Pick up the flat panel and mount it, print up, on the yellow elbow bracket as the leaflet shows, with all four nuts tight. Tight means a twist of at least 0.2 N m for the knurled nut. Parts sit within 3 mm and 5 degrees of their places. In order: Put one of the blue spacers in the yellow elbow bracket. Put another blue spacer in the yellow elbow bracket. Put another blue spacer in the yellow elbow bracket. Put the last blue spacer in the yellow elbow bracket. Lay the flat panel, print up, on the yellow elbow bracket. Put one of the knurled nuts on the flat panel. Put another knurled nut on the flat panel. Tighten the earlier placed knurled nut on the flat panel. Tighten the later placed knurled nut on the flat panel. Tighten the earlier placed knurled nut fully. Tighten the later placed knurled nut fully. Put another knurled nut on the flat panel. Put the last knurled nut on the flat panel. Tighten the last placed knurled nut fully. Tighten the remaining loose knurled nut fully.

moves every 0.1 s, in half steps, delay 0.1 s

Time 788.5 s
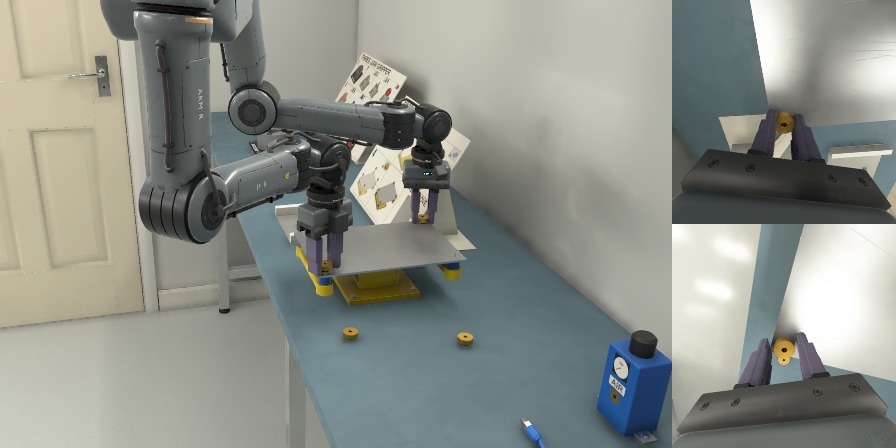C524 R498652542500600500565500576037e452589466 L550652600500600500401500510024e461589594

R500500498500394500500 L498500500500606500500
R500500500500394502500 L498500500500606500500
R500500500500394502500 L498500500500606500500
R498500500500394500500 L498500500500606500500
R498500500500394500500 L498500500500604500500
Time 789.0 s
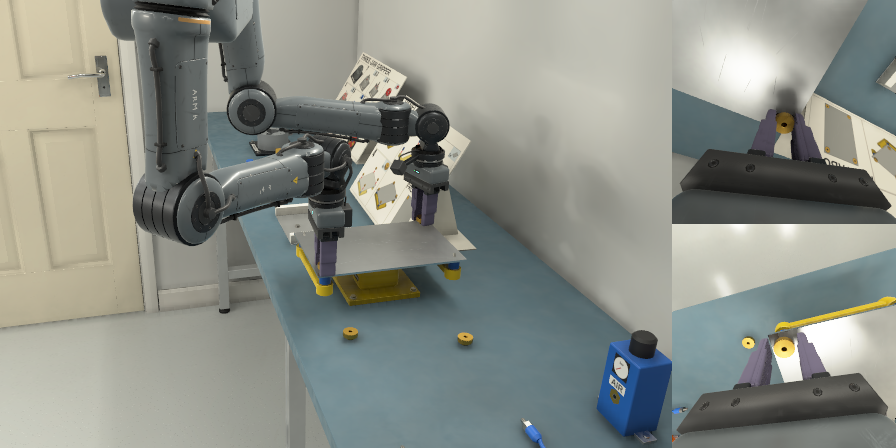C524 R498652542500600500458500591037e450589465 L550652600500600500468500595024e460589595

R500500500500394500500 L498500500500604500500
R500500500500394500500 L498500500500606500500
R500500500500394500500 L498500500500606500500
R500500500500394502500 L498500502500606500500
R498500500500394502500 L498500502500606500500e524498511
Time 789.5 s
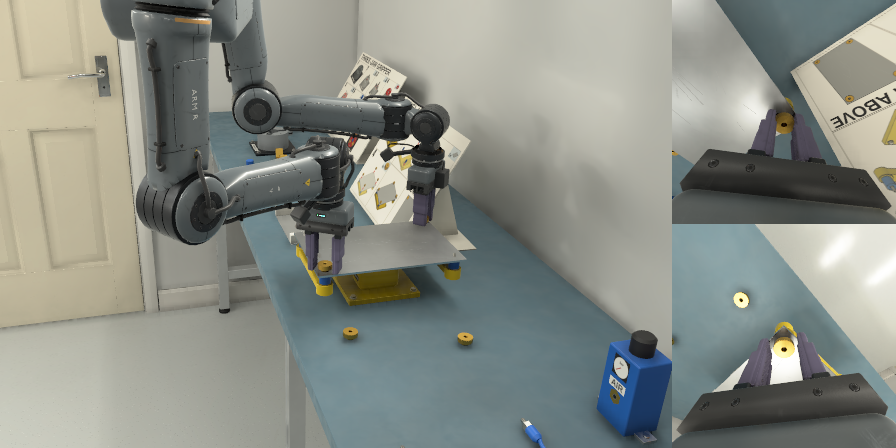C524 R498652542500600500400500510037e451589468 L550652600500600500564500576024e462589596

R496502501500394500500 L498500502500604500500
R500500500500394500500e519500521 L498502502500604500500
R500500500500396500500 L498502502500604500500
R500500502500394500500 L498502502502606500500
R498500500498394500500e511502519 L498502502502606500500e517498516
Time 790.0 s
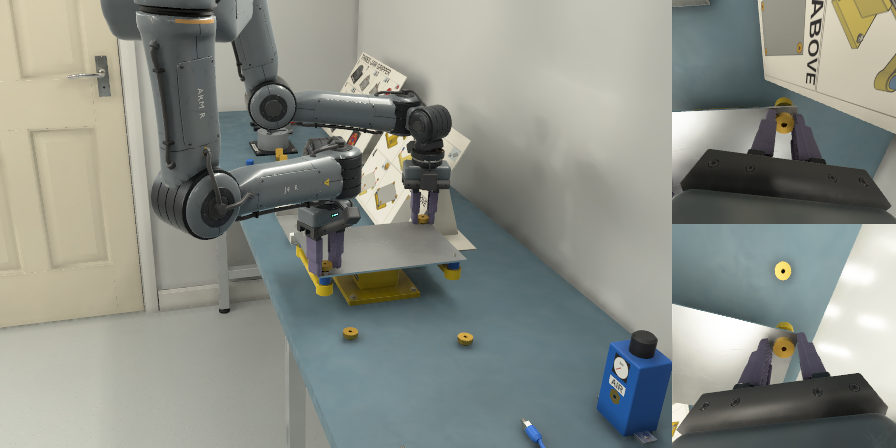C524 R498652542500600501433501426037e455589471 L550652600500600500600500495024e468588600

R500500502498394500500e502502510 L498502502500606500500e505500503
R498502498500394500500e498500502 L498502502500606500500e500500500
R498500500500394500500e500500502 L500502502500604500500e498500500
R500500500500400500463e500500502 L500502502500604500500e499500504
R500500502500434500500 L500502502500604500500e501498508
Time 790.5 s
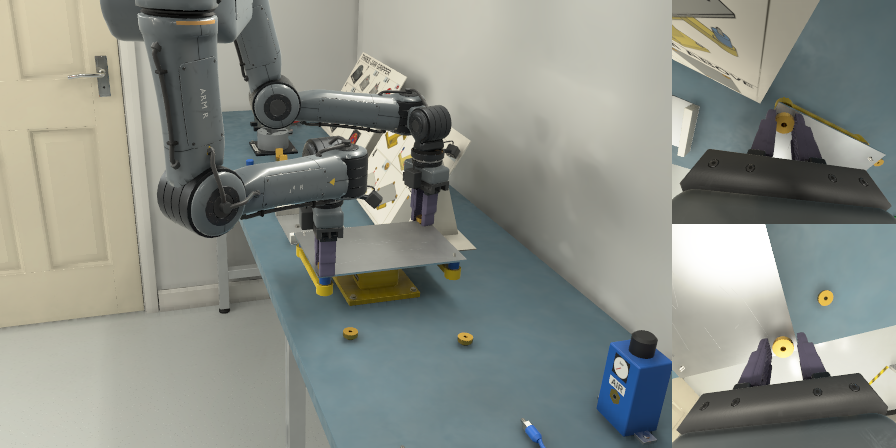C524 R498652542500600500537500407037e456589474 L549652600500600500538500407024e470587601

R500500500500470500500e498500498 L500502502500604500500e499500506
L500502502500606500500e501500506
L500502502500600500513e503500508
L500502500500564500500
L500502500500528500500
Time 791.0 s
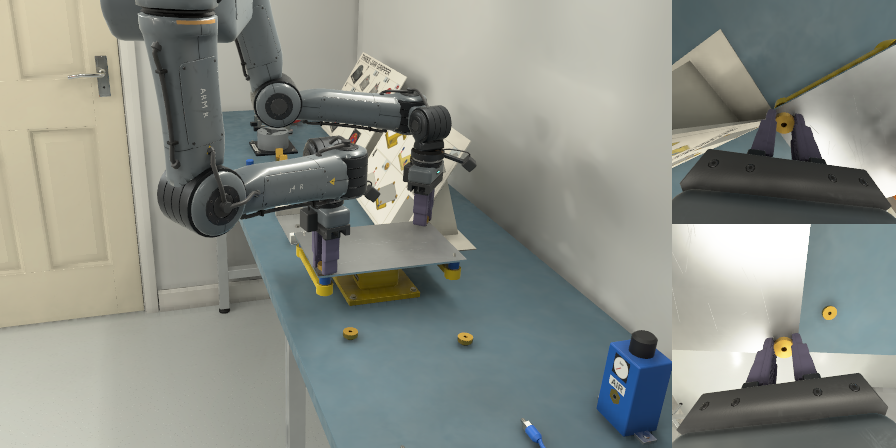C524 R498652542500600500549500413024e456589473 L549652600500600500454500411024e471587602

hold
hold
hold
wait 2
R498500498500544500500 L500500500500454498500
R498500498500588500500 L500500500500408500500
